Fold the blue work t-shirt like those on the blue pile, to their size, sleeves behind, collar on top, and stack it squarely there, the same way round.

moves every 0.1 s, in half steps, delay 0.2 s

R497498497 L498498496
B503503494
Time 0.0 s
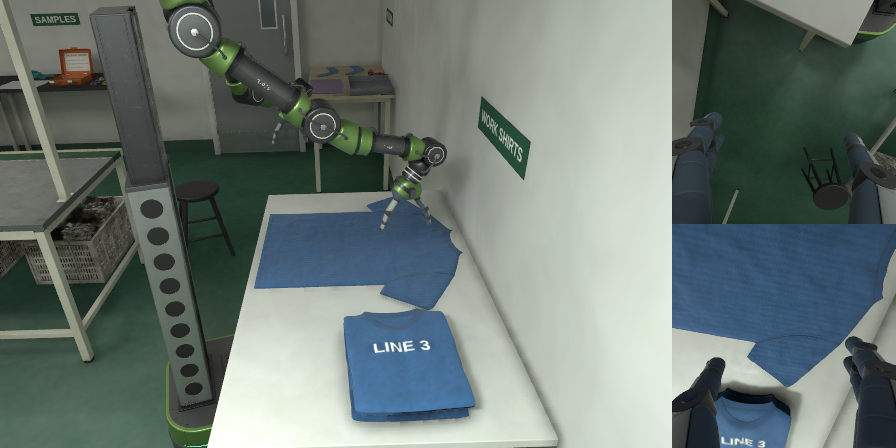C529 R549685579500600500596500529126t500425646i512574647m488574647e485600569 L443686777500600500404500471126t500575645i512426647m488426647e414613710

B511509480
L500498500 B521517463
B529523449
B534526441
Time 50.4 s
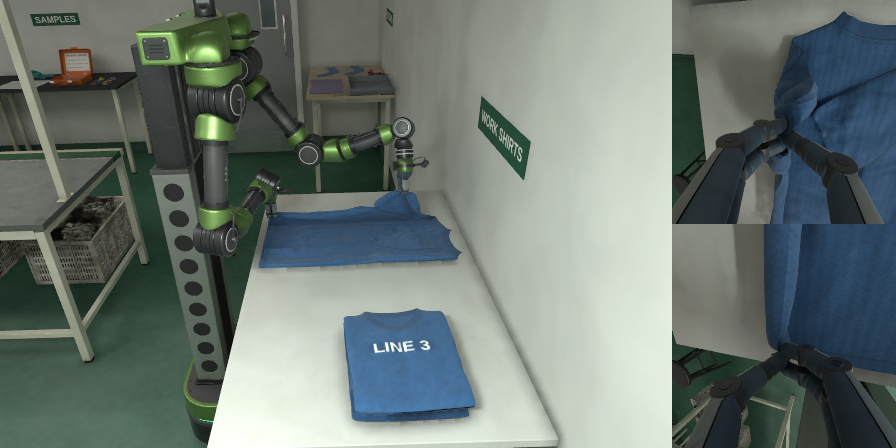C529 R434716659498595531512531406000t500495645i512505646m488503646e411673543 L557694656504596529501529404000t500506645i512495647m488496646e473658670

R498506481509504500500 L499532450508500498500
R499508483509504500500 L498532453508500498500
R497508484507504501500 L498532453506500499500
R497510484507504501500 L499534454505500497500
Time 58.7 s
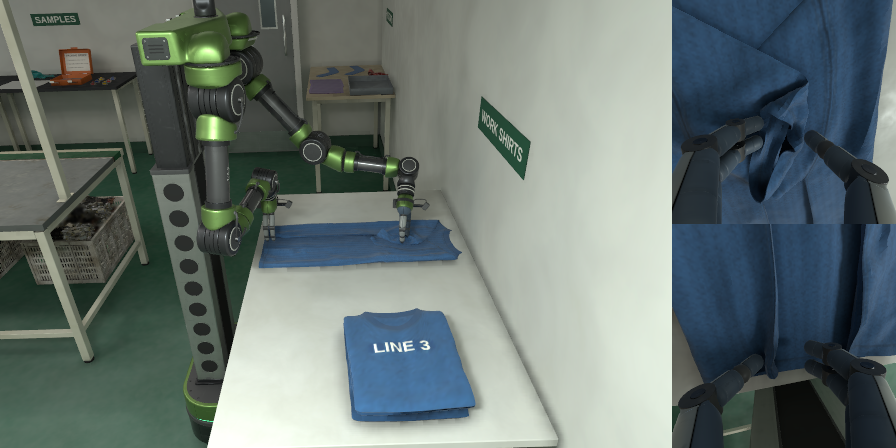C529 R435725635500598483502483402045t500468645i512530647m488530647e413674544 L554724624496598483478483404045t500531645i512470647m488470646e477655668

R499498478 L492498464
R497498479 L494498463
R497498479 L494498463
R497498479 L494496463
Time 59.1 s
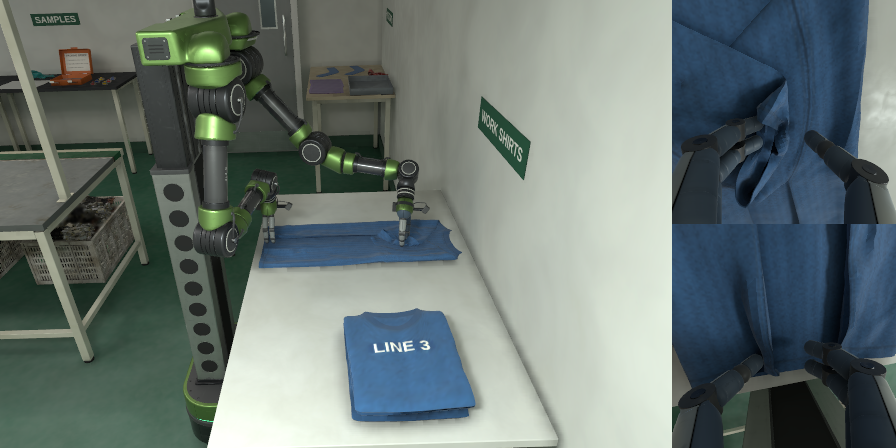C529 R435725631500599483502483402045t500468645i512530647m488530647e411673541 L553724618496598483478483404045t500531645i512470647m488469646e477654665

R499500478 L494498463
R499500478 L492498464
R500498480 L492498464
R500494480 L492496464
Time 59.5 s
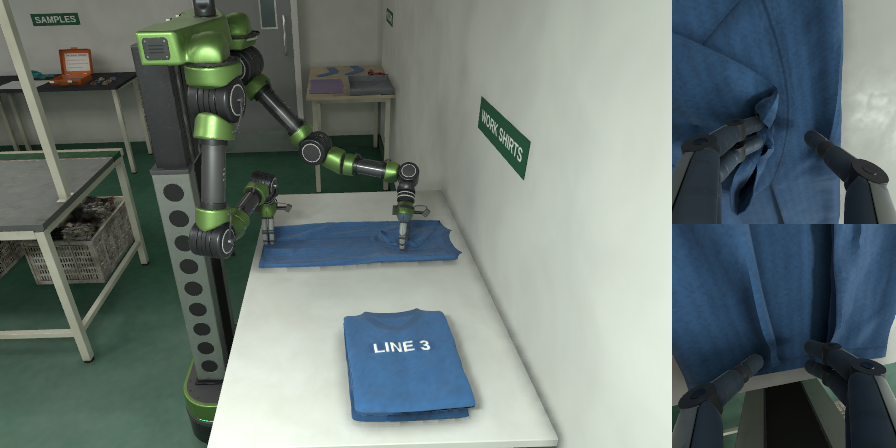C529 R435725627500599483502483402045t500468645i512530647m488530647e410671538 L552724611496599483478483404045t500531645i512470647m488469646e477653662

R498492481 L494496463
R498492481 L494496463m500501501
R498492481 L493494461
R499490483 L494492463
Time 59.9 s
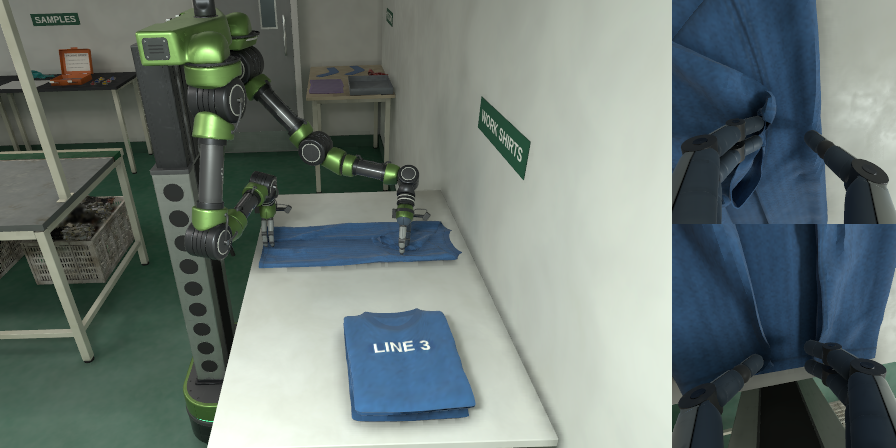C529 R435724624500599483502483402045t500468645i512530647m488530647e408670535 L552724605496599483478483404045t500531645i512470647m488469646e478652659

R498488486 L492492464
R498486486 L492490468
R498486486 L494486472
R499482487 L495480476
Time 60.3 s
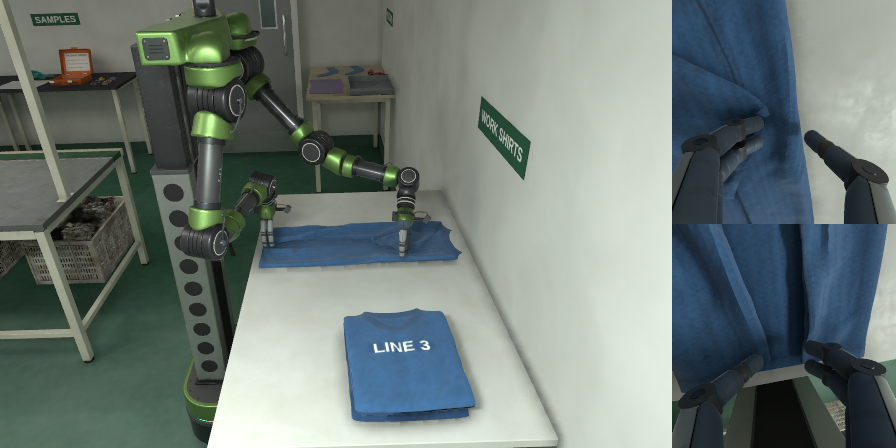C529 R435722621500599483502483401045t500468645i512530647m488530647e406669532 L551723598496599483478483404044t500531645i512470647m488470647e478650656

R498482490 L496474478
R498480492 L495468480
R498480492 L494466483
R497484495 L495472489
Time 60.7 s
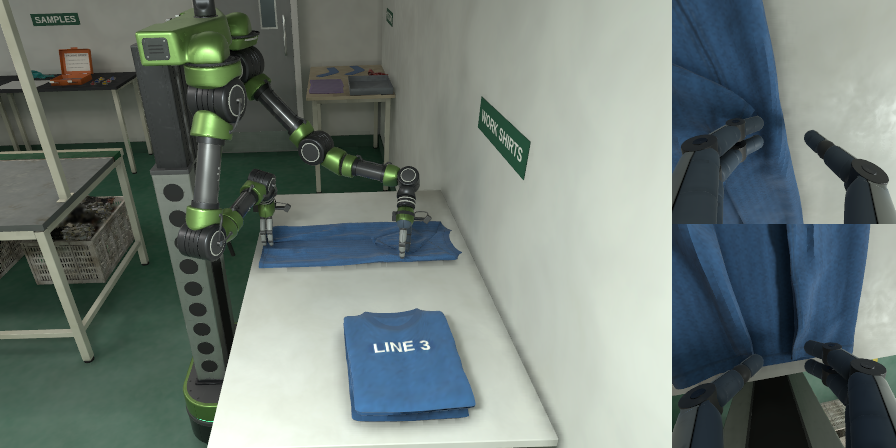C529 R435720618500599483502483402045t500468645i512530647m488530647e405668530 L550720594496599483478483404044t500531645i512470647m488470647e478650654

hold
hold
hold
hold
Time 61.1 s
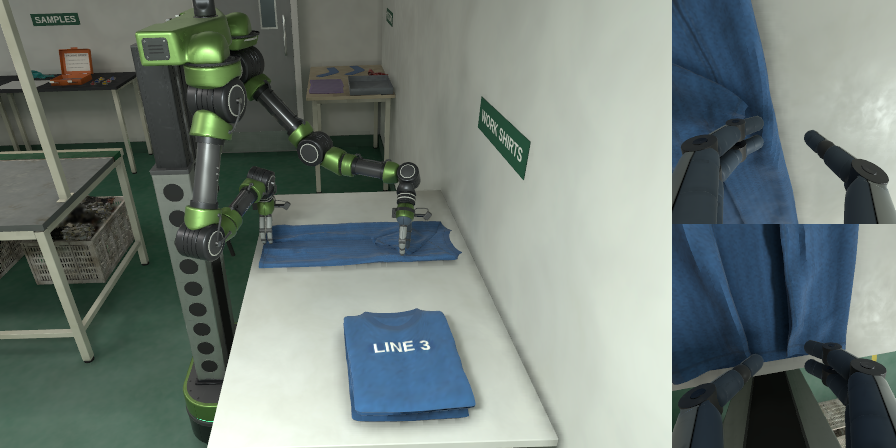C529 R435717617500599483502483402045t500468645i512530647m488530647e404667530 L550716592496598483478483404044t500531645i512470647m488470647e477650653

R499496503 L499494503
R498484501e499484503 L498482501e504480498
R498466501e499466503 L498464501e504462498
R498448501e501452502 L498446501e502448499
R498436501e501448502 L496436502e500446500
R498438501e501448502 L497436503e500446500
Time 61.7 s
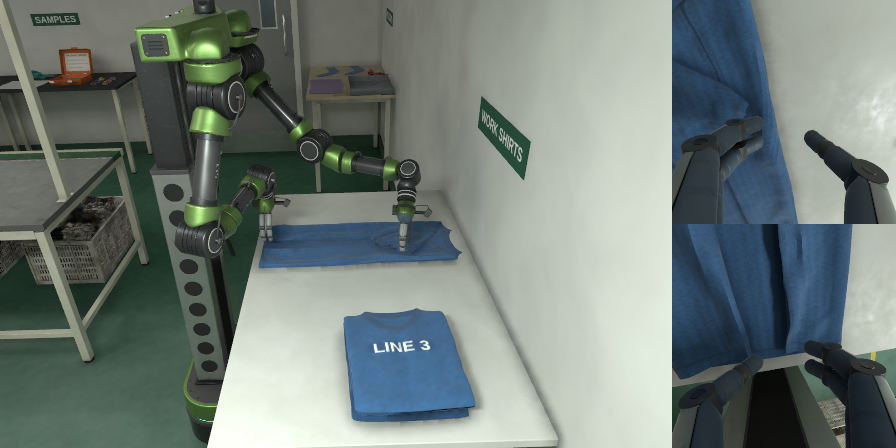C529 R435714617500599483502483402045t500468645i512530647m488530647e404665530 L550712592496598483478483404044t500531645i512470647m488470647e477648653

R499440503e501448502 L497440503e502446499
R499446503e501448502 L499444503e502444499
R499450503e501448502 L498450501e504444498
R498464501e500448500 L498462501e505444497
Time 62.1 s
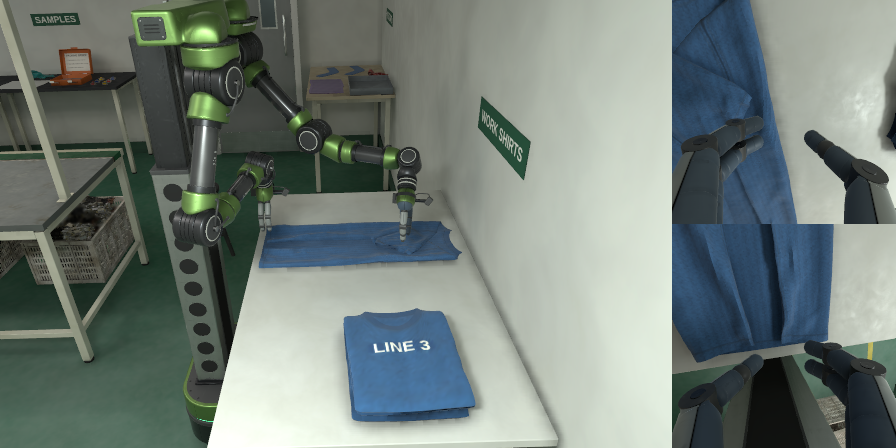C529 R435703617500599483502483402045t500468645i512530647m488530647e404656530 L550702592496598483478483404044t500531645i512470647m488470647e477639653

R496480502
hold
hold
hold
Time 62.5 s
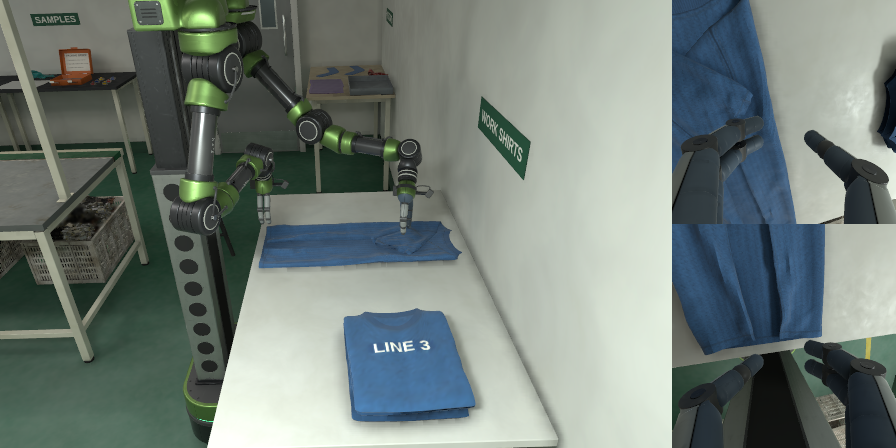C529 R435698617500598483502483402045t500468645i512530647m488530647e404648530 L550696592496598483478483404044t500531645i512470647m488470647e478630653

R499498494i500499500 L484496518500498500500t500499500i500501500m500502500
R498498486502500499500t500505499i500495499m500496499 L467496539t500495499i500504499m500505499
R498500472506500499500t500502500i500498500m500498500 L444498565502496499500t500498500i500502500m500502500
R498500466508500498500t500505499i500495499m500496499 L426498583502494499500t500495499i500504499m500504499
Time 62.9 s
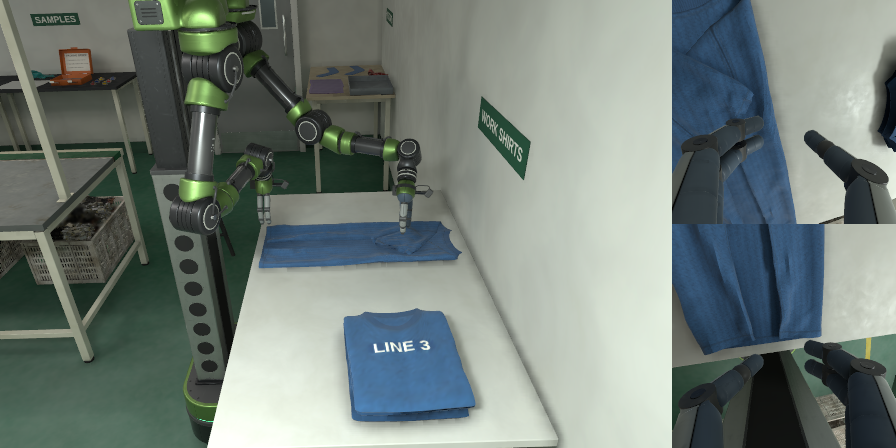C529 R435697617500599483502483402044t500469645i512530647m488530646e404647530 L549696593497598483478483404043t500531645i512470647m488471647e477631653

R498502461509500500500t500500501i500501500m500500501 L413500593504492500500t500501500i500500501m500499500
R498502461509500500500i500501500 L409500595504492500500
R498504461509500500500 L408500591504492500500i500499500
R499506463509500500500 L408500588503492501500
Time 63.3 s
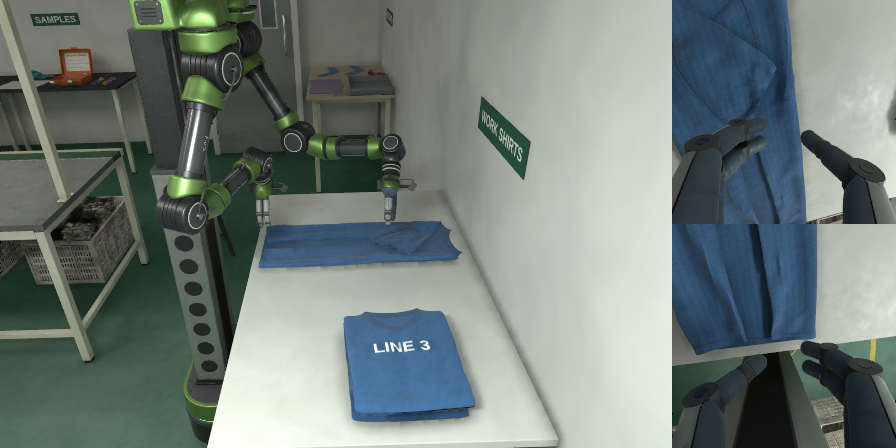C529 R435698611500599488502488401038t500472645i512527646m488527646e398643524 L537696606498599484481484403037t500527645i512472647m488474646e463643662

R499508463509500500500 L406500583503494501500
R498508466509500500500 L404502579503494501500
R498508468508500498500 L401502576504494498500
R498508472510500498500 L401502572504492498500
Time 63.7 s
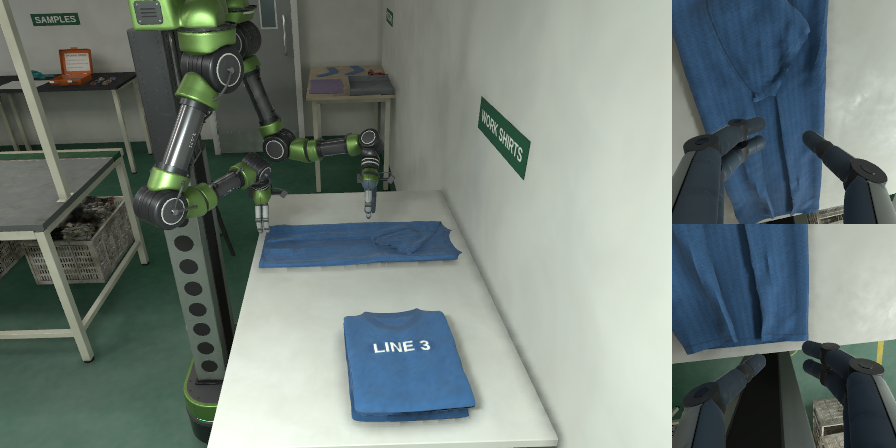C529 R435699604500600493502493400040t500471646i512528646m488528647e386637522 L521696621498599486486486402040t500529645i512472646m488472647e445653671

R499510474511500499500 L398502566504492500500
R497510475509500500500 L399502562504492500500
R499512478509500500500 L397502558504494500500
R498512481509500500500 L397504554503494501500
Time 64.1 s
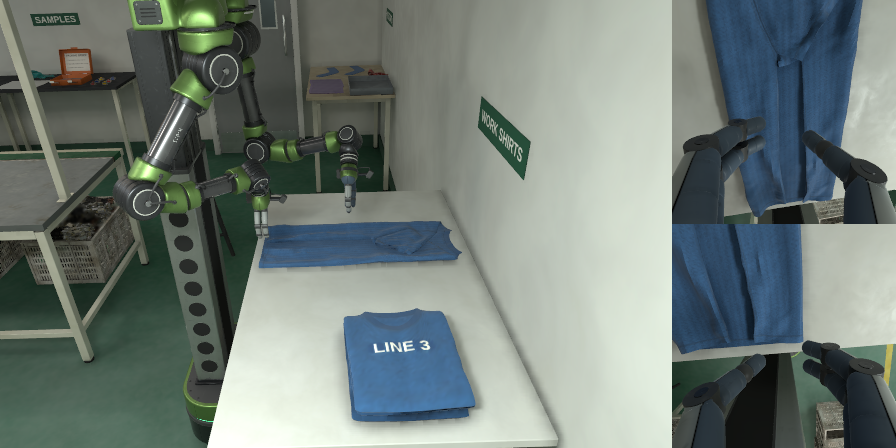C529 R435701599500600499502499400040t500471646i512528646m488528647e371632527 L504697633500599488490488401040t500529645i512472646m488472647e426657677

R499514483 L393508549503494501500
R498516486504500500500 L389510546501494502500
R498520486504500500500 L385514542501494502500
R499522487 L383518538
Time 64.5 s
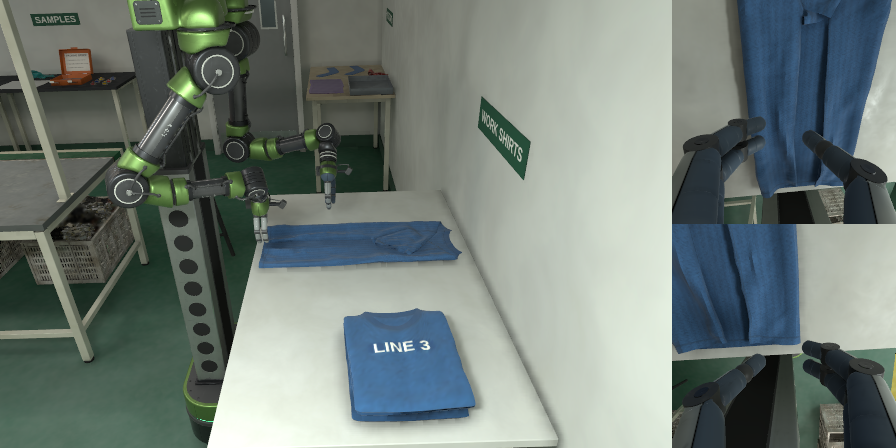C529 R435703596500600504502504400040t500471646i512528646m488528647e359630540 L487698642501599489494489401040t500529645i512472646m488472647e406657682

R500526487504500500500 L381524537500494500500
R499528487 L380528535500494500500
R499532489504500500500 L383532534501494502500
R499534489 L386536530501494502500
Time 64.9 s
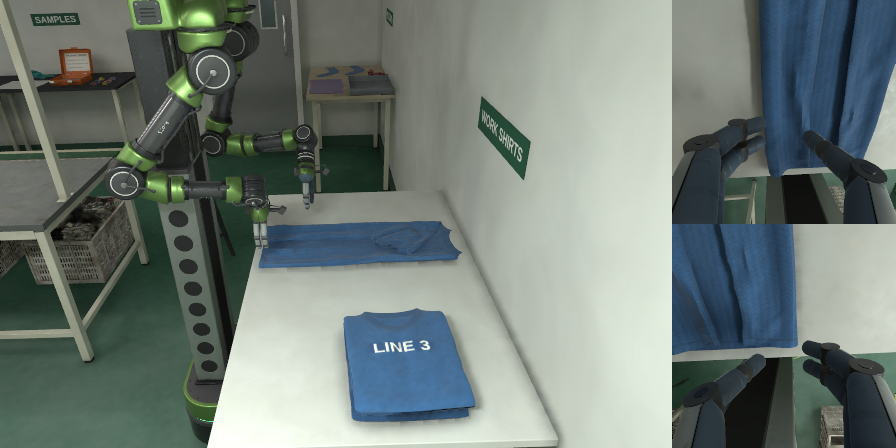C529 R435707594500600506502506400040t500471646i512528646m488528647e355630552 L466701649501599489497489401040t500529645i512472646m488472647e384651684

R500536491504500500500 L392540528
R500538491 L396544523500496500500
R501538493 L410552519
R500534496503500501500 L423560515
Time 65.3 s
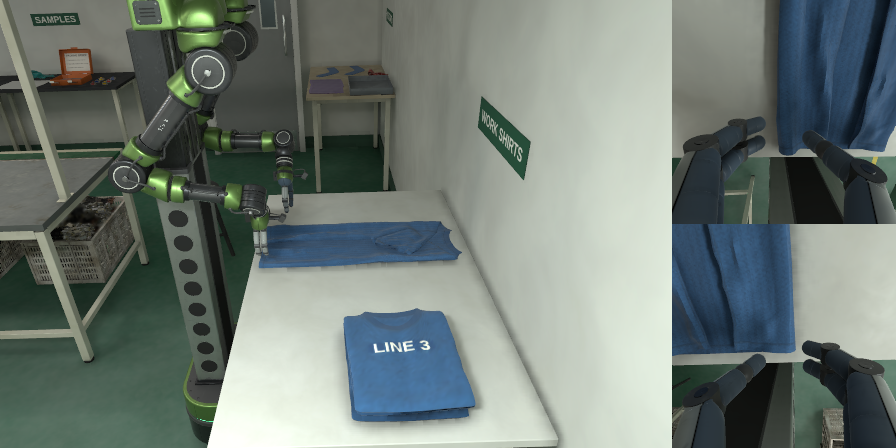C529 R434713592500600508502508400040t500471646i512528646m488528647e354631565 L447707654501599489500489401040t500529645i512472646m488472647e364641683

R501528497 L443558511
R501522497 L459548508
R502514499 L478530504
hold
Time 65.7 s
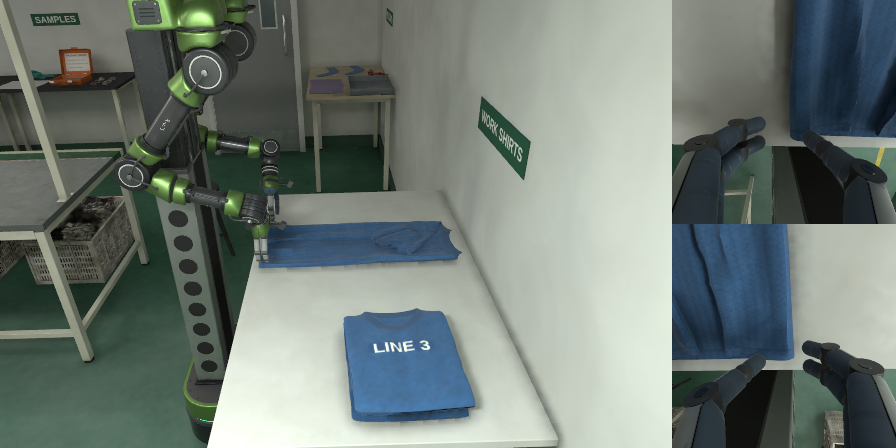C529 R434718591500600510502510401040t500471646i512528646m488528647e355632572 L434717657501599489501489401040t500529645i512472646m488472647e354633676

L498504501
hold
hold
hold
hold
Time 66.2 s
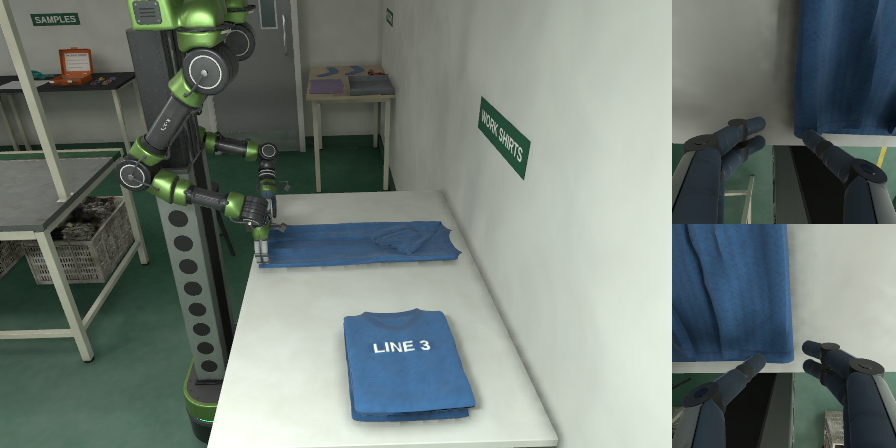C529 R434720591500600510502510401040t500471646i512528646m488528647e356633572 L432720657501599489501489401040t500529645i512472646m488472647e353632673

R502500499
R504500498 L504500500
hold
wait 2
R502504499 L501504493
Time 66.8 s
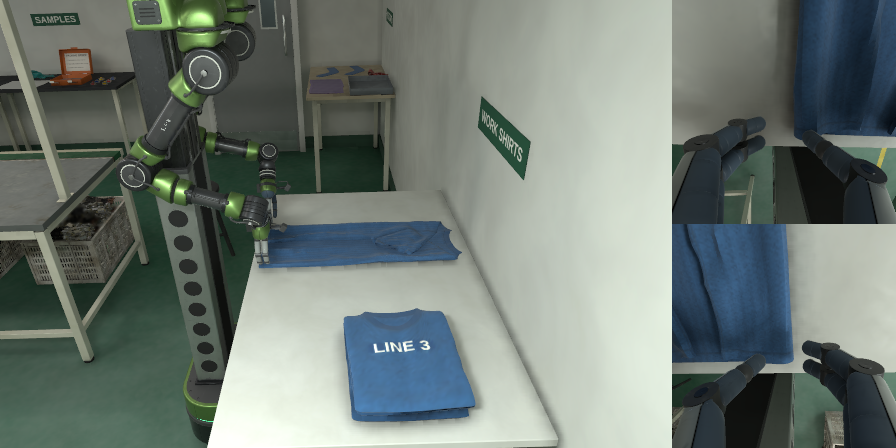C529 R435720591500600510502510401040t500471646i512528646m488528647e356633573 L432720657501599489501489401040t500529645i512472646m488472647e353632673

R503506501 L501508484
R503512501 L502512475
R502514504 L502514471
R502518504 L503516472
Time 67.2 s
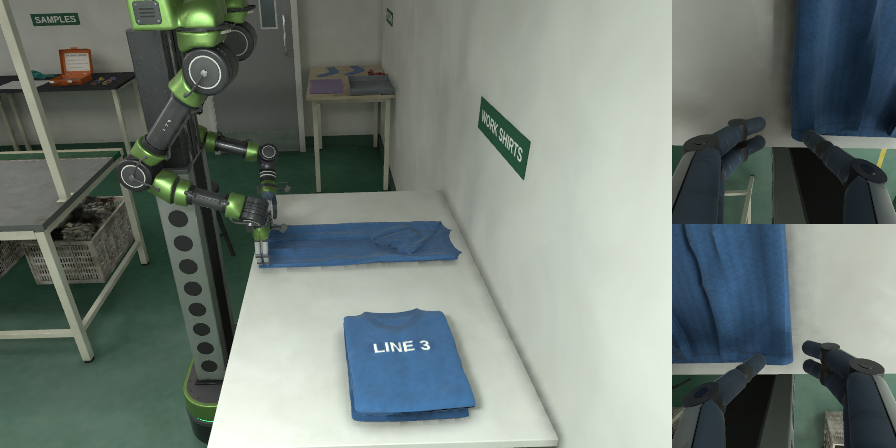C529 R435720591500600510502510401040t500471646i512528646m488528647e356633573 L432720656501599489501489401040t500529645i512472646m488472647e353632678

R503518503 L502518475
R503520501 L501520482
R502520499 L501520488
R499522498 L500520496
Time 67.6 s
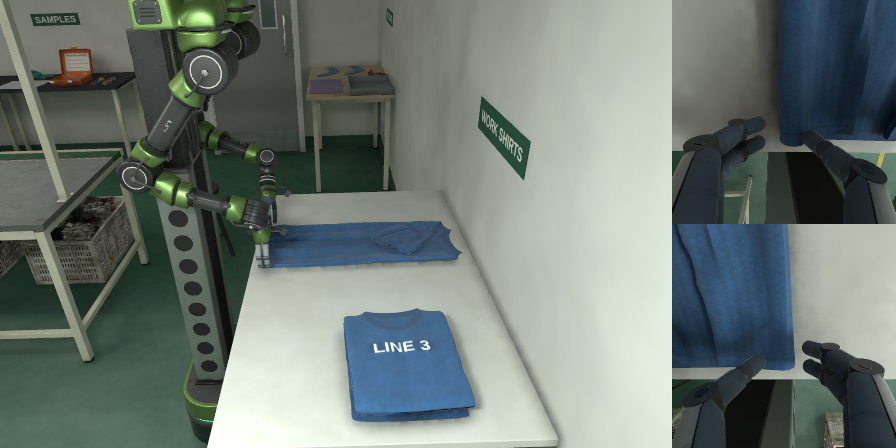C529 R435723592500600510502510401040t500471646i512528646m488528647e357634571 L433723651500599489501489401040t500529645i512472646m488472647e357634697

R500520500 L500520500
R502516499 L500516500
R502512499 L502512499
L502508499
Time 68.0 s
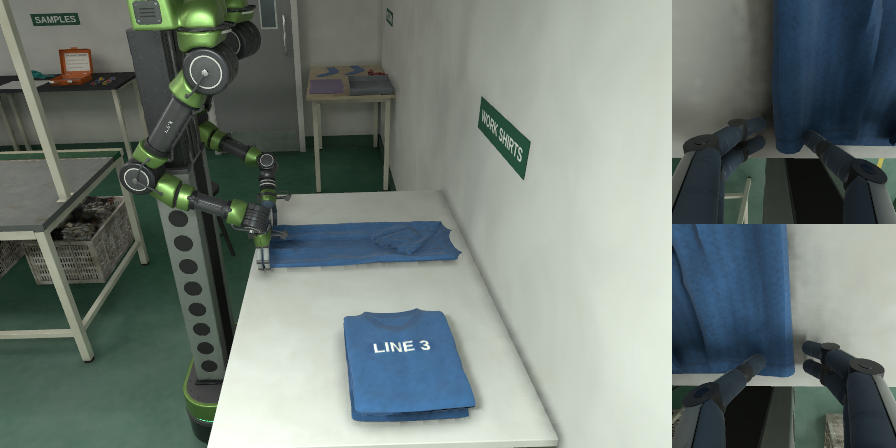C529 R435727592500600510502510401040t500471646i512528646m488528647e358635571 L432727651501599489501489401040t500529645i512472646m488472647e359635700

hold
R501504502502500499500
Rm500501500
hold
hold
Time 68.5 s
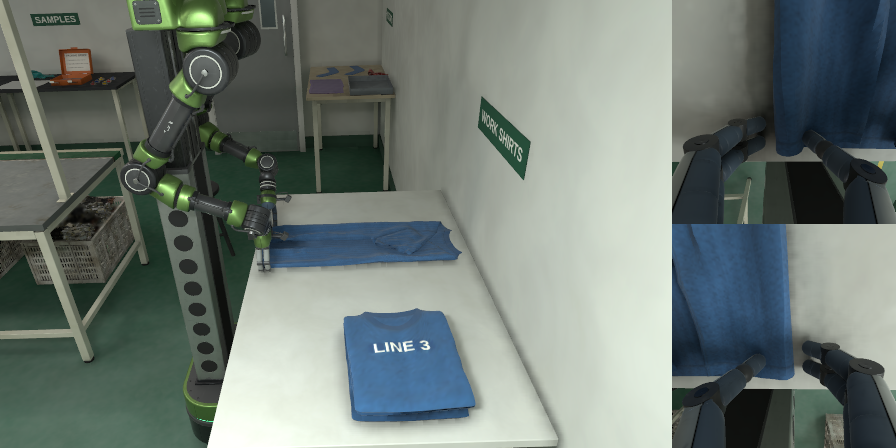C529 R435728591500600510502510400040t500471646i512528646m488528647e359635571 L432728651501599489501489401040t500529645i512472646m488473646e360635700

R501504502t500506499i500496500m500496500 L501502497t500496500i500504500m500504500
R502506504 L502504495
R501506506 L501504493i500504500
R502504508t500504500i500496500m500496500 L500504491t500496500i500504500m500504500
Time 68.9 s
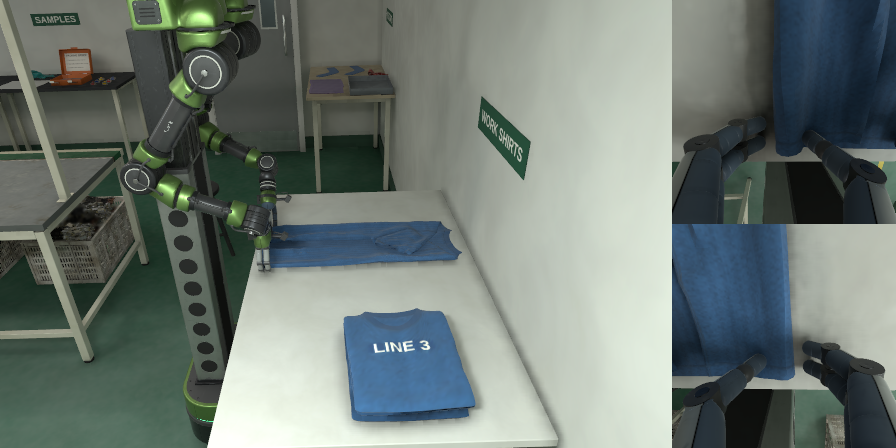C529 R435728592500600510502510401037t500473645i512527646m488527646e359635571 L432728650501599490501490401037t500527645i512473646m488474646e360635700

R501504511t500504500i500496500 L502504490t500496500i500504500m500504500
Ri500496500m500496500 L502502490i500504501
R500504509t500504500i500496500m500496500 L500502491t500496501i500504501m500504501
R502504508t500504501i500496501m500496501 L501502493t500496501i500504501m500504501
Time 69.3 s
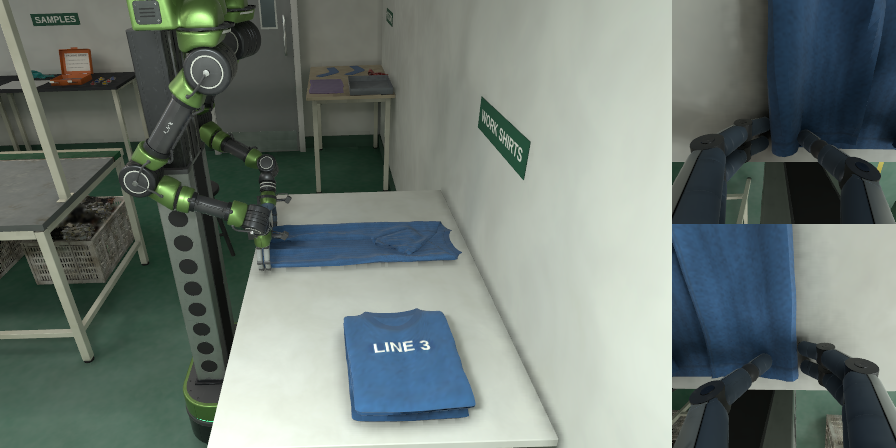C529 R435728593500600510502510401028t500479645i512523646m488525646e359635568 L433728649501599490501490401028t500523645i512478646m488477646e362636704

R500504509i500496501 L501502493t500496500i500505500m500504500
R502502508t500504501i500496501m500496501 L500502491t500495500i500506500m500505500
R500504509t500505500i500495500m500495500 L500502491t500495500i500506500m500505500
R500504509t500506500i500494500m500495500 L500502491t500495500i500506500m500505500
